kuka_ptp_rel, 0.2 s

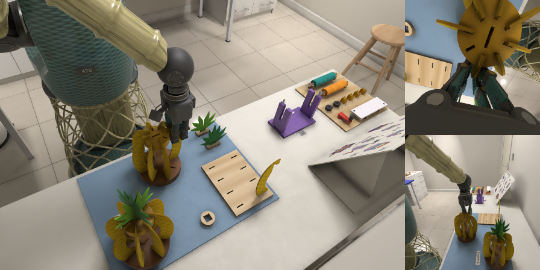R joints 142 -5 51 109 143 48 153, 541 205 139, 0 0 -100, -99 -17 0, 13. Torso joints 532. Camera 1047 52 760, -59 27 -76, 36 93 5

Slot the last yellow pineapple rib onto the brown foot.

PTP_REL {A1 0.21, A2 0.23, A3 0.24, A4 -0.12, A5 0.20, A6 0.47, A7 -0.13}
